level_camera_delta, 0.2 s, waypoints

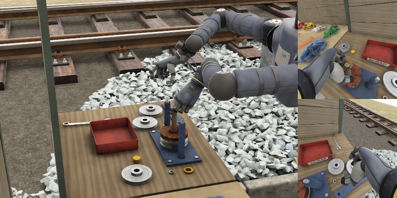R 48 744 1747, -22 90 -38, -86 0 50, 30, tips 16 16 107, 16 79 108, 6 43 74, -10 40 66, -21 39 59. L 92 768 1529, -38 90 22, 50 -1 87, 19, tips 17 -23 107, 17 -69 108, 6 -45 63, -10 -42 57, -22 -42 51. Base. Camera 929, 0 42 91, 100 1 0

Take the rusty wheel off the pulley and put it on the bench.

R504486491500500500501t500500500i500500500m500500500r500500500l500500500 L500481500500500500484t501485494i503515492m500500500r500499499l500500500 B500500500
